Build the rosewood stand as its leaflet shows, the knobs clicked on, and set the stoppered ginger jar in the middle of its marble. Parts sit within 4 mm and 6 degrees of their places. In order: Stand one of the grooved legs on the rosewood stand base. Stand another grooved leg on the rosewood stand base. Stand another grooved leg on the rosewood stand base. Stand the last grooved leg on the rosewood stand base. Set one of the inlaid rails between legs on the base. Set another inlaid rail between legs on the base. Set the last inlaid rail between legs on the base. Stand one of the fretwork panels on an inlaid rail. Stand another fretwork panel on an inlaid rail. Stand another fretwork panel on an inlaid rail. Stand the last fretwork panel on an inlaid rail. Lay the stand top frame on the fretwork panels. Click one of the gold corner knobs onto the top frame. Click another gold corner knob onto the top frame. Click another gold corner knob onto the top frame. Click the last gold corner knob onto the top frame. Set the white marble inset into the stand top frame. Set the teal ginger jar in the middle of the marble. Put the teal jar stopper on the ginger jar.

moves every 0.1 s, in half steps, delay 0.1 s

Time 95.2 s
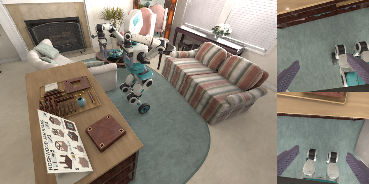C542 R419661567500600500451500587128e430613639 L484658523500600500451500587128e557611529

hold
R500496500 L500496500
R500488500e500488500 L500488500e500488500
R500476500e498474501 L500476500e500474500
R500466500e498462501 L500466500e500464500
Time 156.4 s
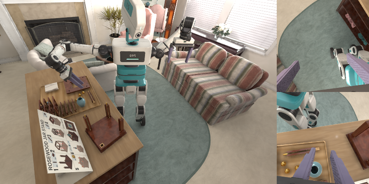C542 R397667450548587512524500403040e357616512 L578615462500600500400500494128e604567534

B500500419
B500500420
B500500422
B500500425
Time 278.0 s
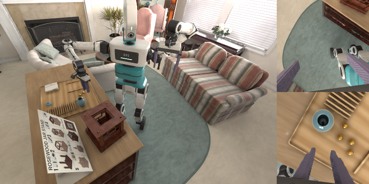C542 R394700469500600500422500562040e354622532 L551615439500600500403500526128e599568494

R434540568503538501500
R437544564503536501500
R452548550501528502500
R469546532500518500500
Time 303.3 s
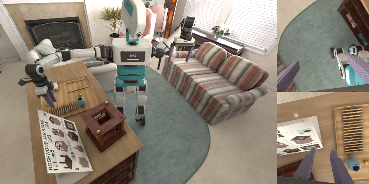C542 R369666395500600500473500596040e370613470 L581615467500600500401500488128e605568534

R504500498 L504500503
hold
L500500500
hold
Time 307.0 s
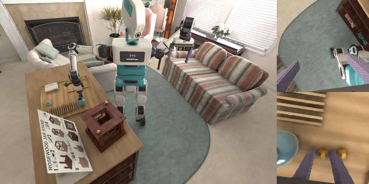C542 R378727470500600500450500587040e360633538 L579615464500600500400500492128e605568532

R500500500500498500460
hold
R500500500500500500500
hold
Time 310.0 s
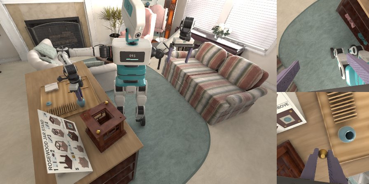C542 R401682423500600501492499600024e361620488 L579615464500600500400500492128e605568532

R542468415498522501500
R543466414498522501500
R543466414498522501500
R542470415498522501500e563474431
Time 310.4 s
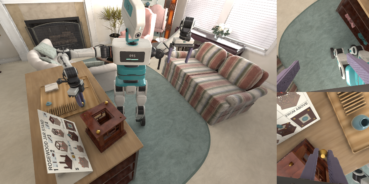C542 R411674404500600501509499600024e371614470 L579615464500600500400500492128e605568532

R539482419497522499500e564480437
R536494425497520499500e564490444
R527512443498514501500
R516522462498510501500
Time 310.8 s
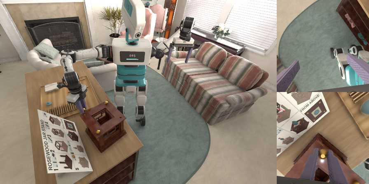C542 R420671387500600502525498597024e386610455 L579615464500600500400500492128e605568532

R506518481
hold
hold
hold
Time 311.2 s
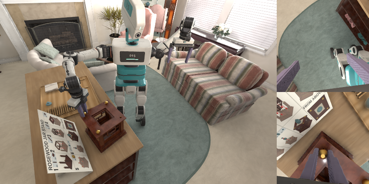C542 R421674383500600501528499596024e391611451 L579615464500600500400500492128e605568532

R498504501499500503500
R496510502
R496514502
R498516501
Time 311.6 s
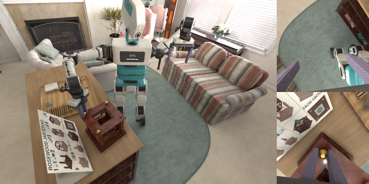C542 R421676383499600500528500596024e391612452 L579615464500600500400500492128e605568532

R500518500
R500518500
R498520501
R498524501
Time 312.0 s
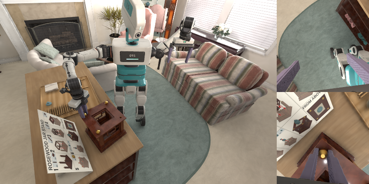C542 R421678383499600500528501596024e390613452 L579615465500600500400500492128e605568532

R498526501
R498524501
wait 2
R498514501
R498506501
R498500501
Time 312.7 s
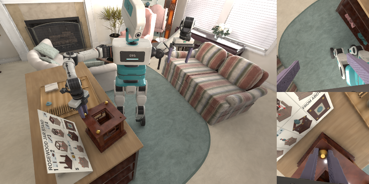C542 R421678383499600499528501596024e390613452 L579615465500600500400500492128e605568532

R498494501
R498492501
hold
hold
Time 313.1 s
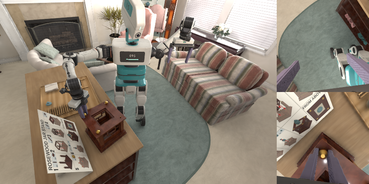C542 R421678383499600500528500596024e390613452 L579615464500600500400500492128e605568532

R501494502
R501496502
R501498502
R498500501500500500516
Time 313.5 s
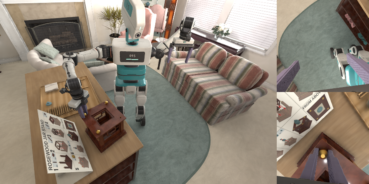C542 R421678383499600500528500596024e390613452 L579615464500600500400500492128e605568532

hold
hold
hold
hold
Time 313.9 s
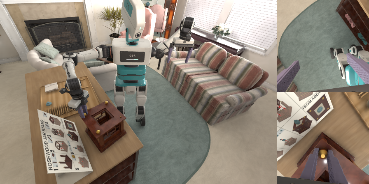C542 R420678383499600500528500596034e390613452 L579615464500600500400500492128e605568532

hold
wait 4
R501502502
hold
hold
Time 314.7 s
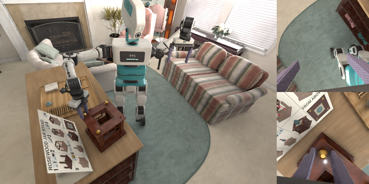C542 R421678384499600500528500596040e390613452 L579615464500600500400500492128e605568532

hold
R500466500
R497432506500498500500e503466505
R486426530500492500500
R470444556500486500500
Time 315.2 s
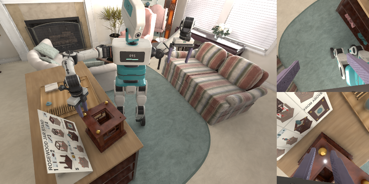C542 R420671384499600500528500596040e390610452 L579615464500600500400500492128e605568532

R460472575502482499500
R455496587502480499500
R454512589502480499500
R453524588502478499500
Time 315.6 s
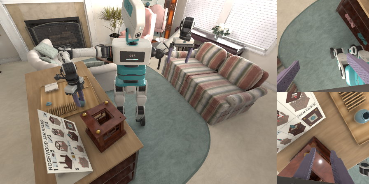C542 R412664399499600499515501599040e377609464 L579615464500600500400500492128e605568532

R455534587503478501500e444528579
R457538586503480501500e450528582
R456540584502480499500
R456540584502480499500
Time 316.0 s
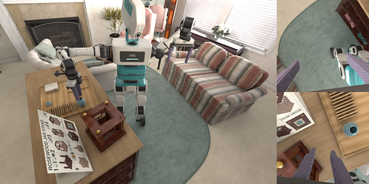C542 R402670419499600499499501600040e364615482 L579615464500600500400500492128e605568532

R456540584504480500500
R456540584503480501500
R457540583502480499500
R457538583502480499500
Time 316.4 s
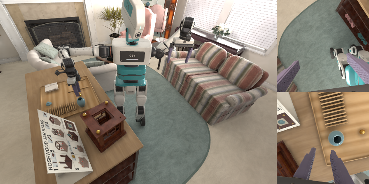C542 R393678435499600500485500599040e357624502 L579615464500600500400500492128e605568532

R456538584503480501500e502542598
R456540584503482501500e510544598
R457540583502482499500
R457542583503480501500
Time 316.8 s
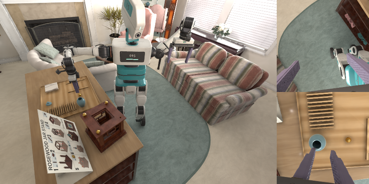C542 R383687453500600500470500595040e357633525 L579615464500600500400500492128e605568532

R461550577501482502500
R465560568500484500500e537520584
R470570556502486499500e532516562
R476576542503490501500e524508546
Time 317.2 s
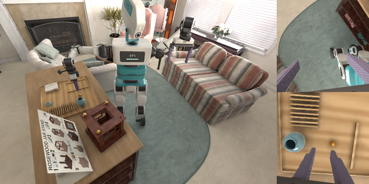C542 R374699473500600500456500590040e364639547 L579615464500600500400500492128e605568532

R485572528501494502500e517504527
R491560518500496500500e509502513
R495534507
hold
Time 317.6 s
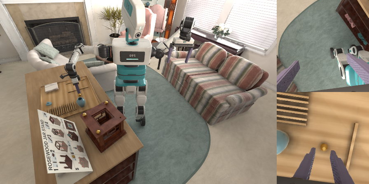C542 R370715479500600501450499587040e368640554 L579615464500600500400500492128e605568532

hold
hold
hold
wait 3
R500520500
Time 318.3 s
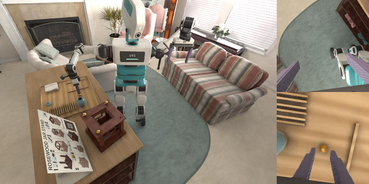C542 R370716480500600500450500587040e368640554 L579615464500600500400500492128e605568532

R500542500
R498550501500498500500e497506495
R498544501498498501500e500508496
R500526500e501506497
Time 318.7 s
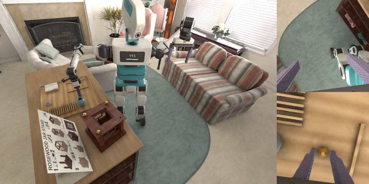C542 R369725480500600501450500586040e367640553 L579615464500600500400500492128e605568532

hold
hold
R500498500500500500460
hold
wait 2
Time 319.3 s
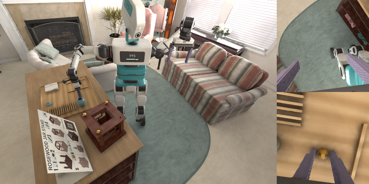C542 R369726480500600500450500586040e367641553 L579615464500600500400500492128e605568532

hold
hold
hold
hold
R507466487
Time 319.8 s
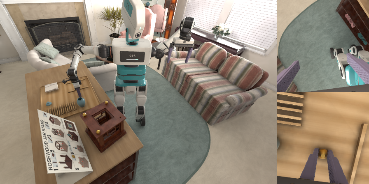C542 R369726480500600500450500586024e367641553 L579615464500600500400500492128e605568532

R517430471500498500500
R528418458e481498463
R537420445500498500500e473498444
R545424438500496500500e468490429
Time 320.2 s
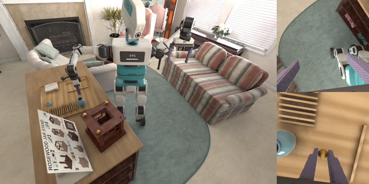C542 R374712472499600500449500586025e365640549 L579615464500600500400500492128e605568532

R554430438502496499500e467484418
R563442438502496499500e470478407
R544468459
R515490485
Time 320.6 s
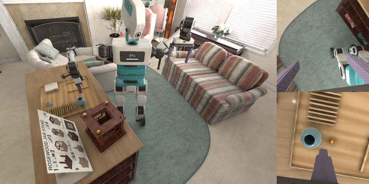C542 R386698459499600500446499584000e358636530 L579615464500600500400500492128e605568532

hold
R498500501500500500540
R486508512500502500500
R461518529499504498500
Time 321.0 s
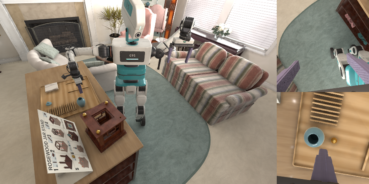C542 R386698459499600501446499584000e357635527 L579615464500600500400500492128e605568532

R451538537499506498500
R459560530e516516548
R475568517500502500500
R492564506498502501500
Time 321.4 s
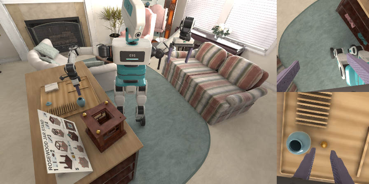C542 R378706465500600500449500586040e361638538 L579615464500600500400500492128e605567532

R499544503
R500518500
hold
hold
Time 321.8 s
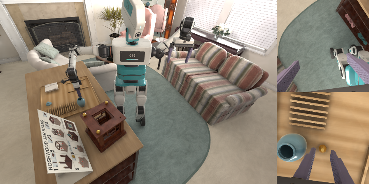C542 R377716466500600500450500586040e361638539 L579615464500600500400500492128e605567532

R500502500
R502520499
R502540499
R500550500
R500546500e493486481
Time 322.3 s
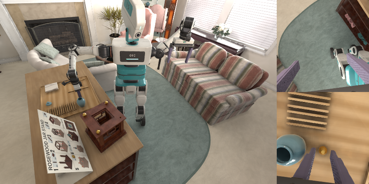C542 R377722466500600500450500586040e360637538 L579615464500600500400500492128e605567532

R500526500500500500500e494488485
Re497492495
hold
R500500500500500500460
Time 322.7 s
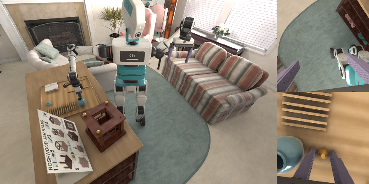C542 R377726466500600500450500586040e359635535 L579615464500600500400500492128e605568532

hold
hold
hold
hold
hold
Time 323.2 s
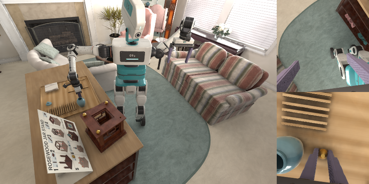C542 R377727466500600500450500586024e359635535 L579615464500600500400500492128e605567532

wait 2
R502462499
R502424499e508506523
R501406502e508510520
R504400498e504506507
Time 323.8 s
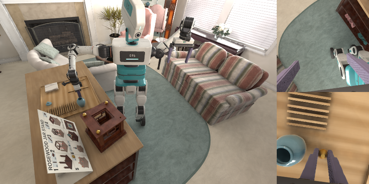C542 R377721466500600500450500586024e360635537 L579615464500600500400500492128e605567532

R519406481e492500477
R537418463502498499500
R554436447502496499500
R570452439500494500500
